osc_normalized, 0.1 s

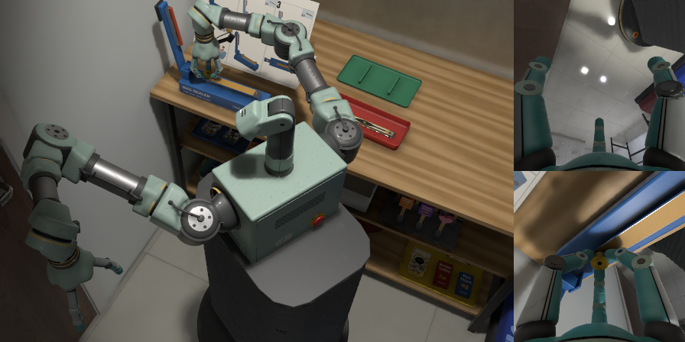R 631 -158 877, 0 -1 -100, -80 60 0, 21, tips 0 -18 146, 16 9 146, -16 10 146. L 47 504 1050, 0 0 -100, 0 -100 0, 142, tips 0 82 147, 71 -41 147, -71 -41 147. Camera -587 496 2187, 49 -34 -80, -57 -82 1

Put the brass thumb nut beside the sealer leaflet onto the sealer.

[0.000, 0.000, 0.000, -0.001, -0.002, -0.292, 0.92, 0.000, 0.000, 0.000, 0.000, 0.000, 0.000, 0.000, 0.000, 0.000, 0.000, 0.000, 0.000, 0.000, 0.000, 0.000, -1.00, 0.000, 0.000, 0.000, 0.000, 0.000, 0.000, 0.000, 0.000, 0.000]
